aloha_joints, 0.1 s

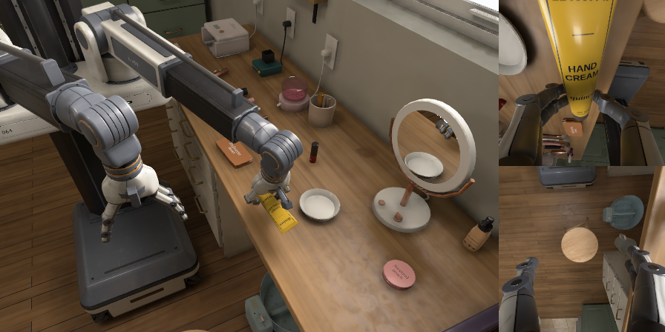R joints -26 97 214 0 -97 -64, 616 106 958, 0 0 -100, 0 100 0, 126, tips 0 -75 146, 12 74 147, -12 74 147. L joints 21 84 208 -9 -101 70, 551 403 821, -34 3 -94, 2 -100 -4, 28, tips 0 22 145, 12 -21 146, -12 -24 146. Torso joints 614. Camera 1086 130 1510, -66 29 -69, 41 91 -2
[0.369, 1.458, 0.208, -0.152, -1.766, 1.218, 0.22, 0.000, 0.022, 0.145, 0.012, -0.021, 0.146, -0.012, -0.024, 0.146, -0.454, 1.697, 0.214, 0.000, -1.698, -1.116, 1.00, 0.000, -0.075, 0.146, 0.012, 0.074, 0.147, -0.012, 0.074, 0.147, 0.614]

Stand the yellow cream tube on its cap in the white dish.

[0.418, 1.492, 0.177, -0.094, -1.627, 1.152, 0.10, 0.000, 0.015, 0.143, 0.012, -0.018, 0.145, -0.012, -0.015, 0.144, -0.454, 1.697, 0.213, 0.000, -1.698, -1.116, 1.00, 0.000, -0.075, 0.146, 0.012, 0.074, 0.147, -0.012, 0.074, 0.147, 0.614]
